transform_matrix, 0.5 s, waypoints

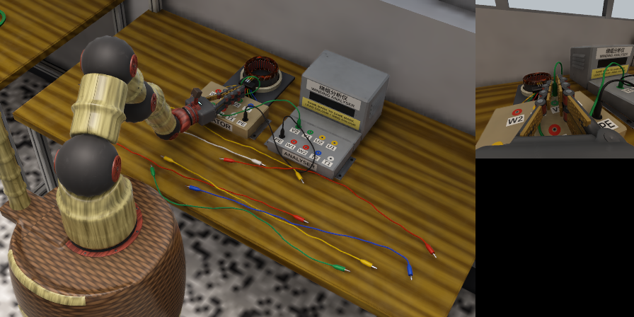R 808 144 96, 95 -31 -2, -31 -95 0, 10. Base. Camera -552 -735 1511, 57 37 -73, 55 -84 1
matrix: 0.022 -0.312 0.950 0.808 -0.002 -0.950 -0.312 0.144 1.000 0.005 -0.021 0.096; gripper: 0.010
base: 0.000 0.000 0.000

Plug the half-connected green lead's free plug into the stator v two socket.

matrix: 0.022 -0.312 0.950 0.809 -0.002 -0.950 -0.312 0.144 1.000 0.005 -0.022 0.086; gripper: 0.000
